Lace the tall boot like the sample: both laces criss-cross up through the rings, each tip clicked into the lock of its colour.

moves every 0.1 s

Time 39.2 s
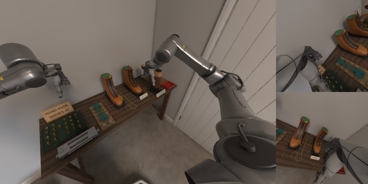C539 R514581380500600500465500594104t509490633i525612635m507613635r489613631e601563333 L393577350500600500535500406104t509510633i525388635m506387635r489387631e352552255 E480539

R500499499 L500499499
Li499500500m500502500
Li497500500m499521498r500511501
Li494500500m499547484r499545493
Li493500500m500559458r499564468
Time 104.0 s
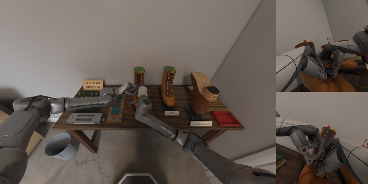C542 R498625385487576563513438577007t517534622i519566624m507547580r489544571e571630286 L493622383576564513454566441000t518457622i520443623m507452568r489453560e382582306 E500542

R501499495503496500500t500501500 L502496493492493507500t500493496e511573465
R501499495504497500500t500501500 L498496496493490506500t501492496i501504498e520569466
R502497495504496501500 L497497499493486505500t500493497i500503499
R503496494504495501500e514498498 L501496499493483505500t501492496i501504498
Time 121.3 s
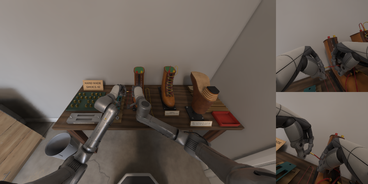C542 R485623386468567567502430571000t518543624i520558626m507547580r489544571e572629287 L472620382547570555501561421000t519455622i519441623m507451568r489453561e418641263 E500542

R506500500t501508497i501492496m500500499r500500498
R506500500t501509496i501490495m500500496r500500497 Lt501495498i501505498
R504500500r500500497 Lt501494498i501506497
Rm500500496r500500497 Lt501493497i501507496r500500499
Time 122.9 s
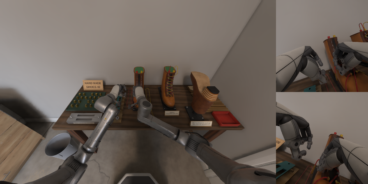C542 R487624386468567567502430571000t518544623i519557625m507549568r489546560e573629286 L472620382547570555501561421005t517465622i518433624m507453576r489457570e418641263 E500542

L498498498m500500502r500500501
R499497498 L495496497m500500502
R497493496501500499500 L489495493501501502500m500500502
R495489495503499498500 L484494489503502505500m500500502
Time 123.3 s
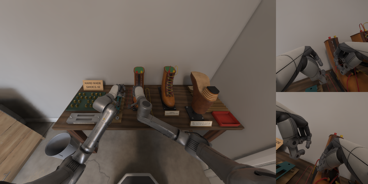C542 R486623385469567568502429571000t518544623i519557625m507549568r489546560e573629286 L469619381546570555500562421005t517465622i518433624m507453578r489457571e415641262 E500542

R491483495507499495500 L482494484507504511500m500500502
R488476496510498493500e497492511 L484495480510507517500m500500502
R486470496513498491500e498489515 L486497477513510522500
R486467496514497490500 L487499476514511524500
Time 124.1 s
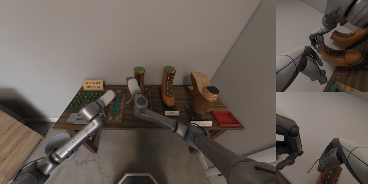C542 R479597384478547585478412543000t518544623i519557625m507549568r489546560e573621297 L460617366519566572442567454005t517465622i518433624m507453580r489456571e383628255 E500542

R499452499513498492500e507476521 L513500486514511525500
R500452499512497492500e508476521 L514500487514511524500
R499450499511498493500e506475521 L513499489513510522500
R498446499509498495500e502472522 L511500491511509519500
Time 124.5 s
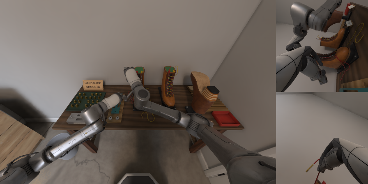C542 R478579384480536591468410528000t518543623i519557625m507549567r489546560e575610306 L464617362510557582418551475005t517465622i518433624m507453580r489456571e375621259 E500542

R496442499506499496500e498468524 L510499494508507514500
R495439498504499498500e494465525 L510499497506505509500
R494437498502500499500e491462525 L509499498504504508500
R494436498502500499500e489458525 L509500499504503507500
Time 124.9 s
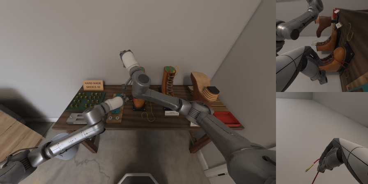C542 R476551385480529594463409520000t518543623i519556625m507549567r489546560e573596317 L468617360507548587407535489005t517465622i518433624m507453580r489456571e373616263 E500542

R494436498502500499500e489457523 L508500499504503507500
R494436497502500499500e489457520 L509499499504503507500
R494437497e488454518 L509498498504503507500
R495437498502499499500e489453515 L509500498504504507500
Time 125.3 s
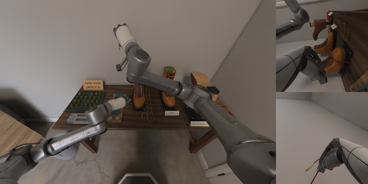C542 R472524384481527594461410518000t518543623i519556625m507549567r489546560e568576326 L472617360506543590403525494005t517465622i518433624m507453580r489456571e373614267 E500542

R495437498e490454512 L509499499504504507500
R495436498502500499500e488452510 L509500499504503507500
R494436498502500499500e486450508 L508499499505503508500
R495436497502500499500e487452505 L508499498504503508500
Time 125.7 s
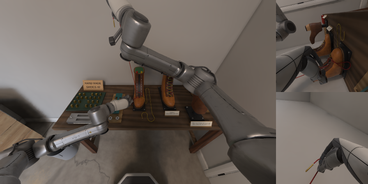C542 R469497385480525595459410516000t518543623i519556625m507549567r489546560e563555330 L475617360506538592401514501005t517465622i518433624m507453580r489456571e373612272 E500542

R495437497502500499500e489453502 L509499498504503507500
R495437498502499499500e488452499 L509500499504503507500
R495439498502499499500e487457497 L508500499504503506500
R496443498e486459495 L507499499503503506500
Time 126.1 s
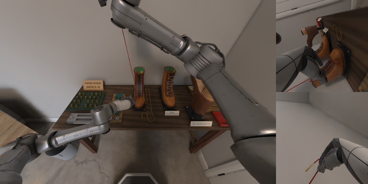C542 R467474384480524595458410514000t518543623i519556625m507549567r489546560e558534330 L478617360506533594400505505005t517465622i518433624m507453580r489456571e374609276 E500542

R496453497502500500500e488465494 L505499499502502504500
R496461497 L503499499501501502500
R497472498
R499481498
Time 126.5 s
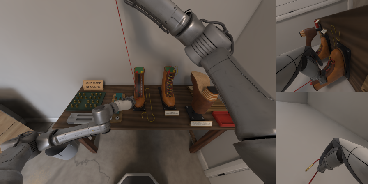C542 R464454384480522595457410512000t518543623i519556625m507549567r489546560e553521327 L480617360507531595400500507005t517465622i518433624m507453580r489456571e374608279 E500542

R501491499
hold
R502499499
hold
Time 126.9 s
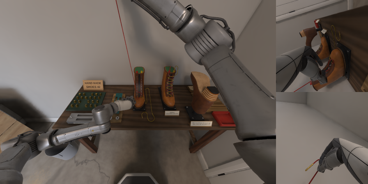C542 R464452384480522595457410512000t518544623i519556625m507549567r489546560e552519327 L480617360507531595400500507005t517465622i518433624m507453580r489456571e374608279 E500542

hold
hold
hold
R502500498 L502499499
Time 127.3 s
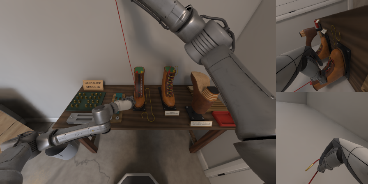C542 R464452384480522596457410512000t518544623i519556625m507549567r489546560e552519327 L480617360507531595400500507005t517465622i518433624m507453580r489456571e374608279 E500542

hold
hold
hold
hold
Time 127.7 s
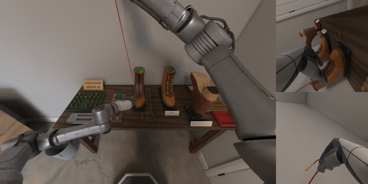C542 R464452384480522596457410512000t518544623i519556625m507549567r489546560e552520327 L480617360507531595400500507005t517465622i518433624m507453580r489456571e374608279 E500542

R502498498
R501495498
R501493498
R500493498
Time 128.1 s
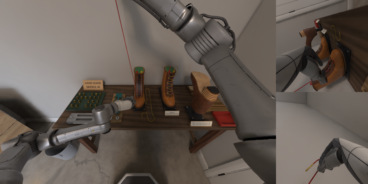C542 R464451384480522596457410512000t518543623i519556625m507549567r489546560e552519327 L480617360507531595400500507005t517465622i518433624m507453580r489456571e374608279 E500542

R501493498
R501493498
R501493498
R500493498
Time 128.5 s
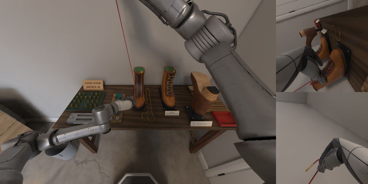C542 R464448384480522596457410512000t518543623i519556625m507549567r489546560e551517326 L480617360507531595400500507005t517465622i518433624m507453580r489456571e374608279 E500542

R500493498
R500494498
R501494498
R501493498
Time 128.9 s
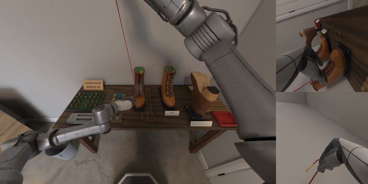C542 R463446384480522595457410512000t518543623i519556625m507549567r489546560e550515326 L480617360507531595400500507005t517465622i518433624m507453580r489456571e374608279 E500542

R501493498
R500493498
R500493498
R501493498
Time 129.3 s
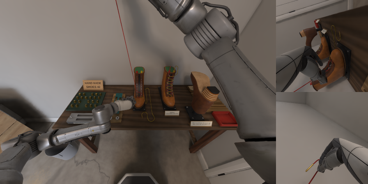C542 R463444384480522596457410512000t518543623i519556625m507549567r489546560e549513325 L480617360507531595400500507005t517465622i518433624m507453580r489456571e374608279 E500542

R501492497500500500500
R502499498
R502500497
hold
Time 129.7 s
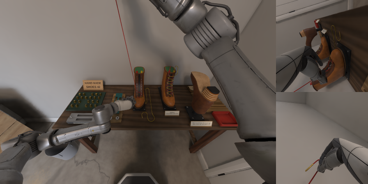C542 R463443384480522596457410512000t518543623i519556625m507549567r489546560e549513325 L480617360507531595400500507005t517465622i518433624m507453580r489456571e374608279 E500542

hold
hold
hold
R502500498
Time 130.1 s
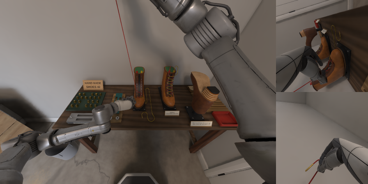C542 R463443384480522595457410512000t518543623i519556625m507549567r489546560e549513325 L480617360507531595400500507005t517465622i518433624m507453580r489456571e374608279 E500542

R502508499498498498500
R502518501495496495500
R502534505491494491500
R503548507488492489500
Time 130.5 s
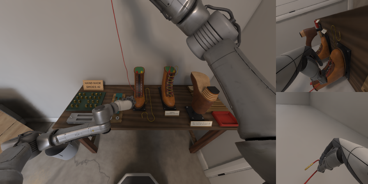C542 R463449385478528593452413515000t518543623i519556625m507549567r489546560e553515326 L480617360507531595400500507005t517465622i518433624m507453580r489456571e374608279 E500542

R504559506487491488500e527518505
R505565504488491488500e527522505
R506568502489491490500e528525504
R506570501489492491500e525530504
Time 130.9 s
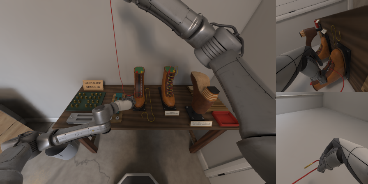C542 R464480387473549583435428522000t518543623i519556625m507549567r489546560e564525328 L480617360507531595400500507005t517465622i518433624m507453580r489456571e374608279 E500542

R507571500490493491500e523532503
R507572499490493491500e523530501
R507572500490493491500
R507571500490493491500
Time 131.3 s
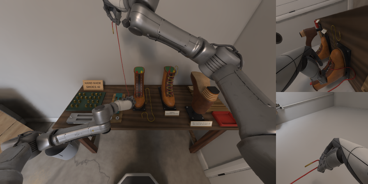C542 R466512387472564572423440524000t518543623i519556625m507549567r489546560e574538328 L480617360507531595400500507005t517465622i518433624m507453580r489456571e374608279 E500542

R507571500490493491500
R506572499490493490500
R506571499490493491500
R507572500490493491500
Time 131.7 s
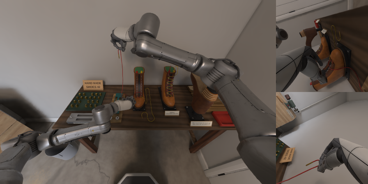C542 R468544387475577559414455523000t518543623i519556625m507549567r489546560e580550327 L480617360507531595400500507005t517465622i518433624m507453580r489456571e374608279 E500542

R506572501491493491500e508517497
R506572500491493491500
R506572500490493491500
R506572500490493491500
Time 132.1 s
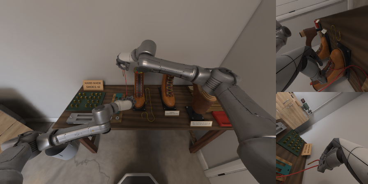C542 R471576387481587545407470519000t518543623i519556625m507549567r489546560e583558326 L480617360507531595400500507005t517465622i518433624m507453580r489456571e374608279 E500542

R506570500491493491500 L501499500
R507567499491493491500 L501500503
R509557497491493491500 L501503510
R512544495491493491500 L501506518
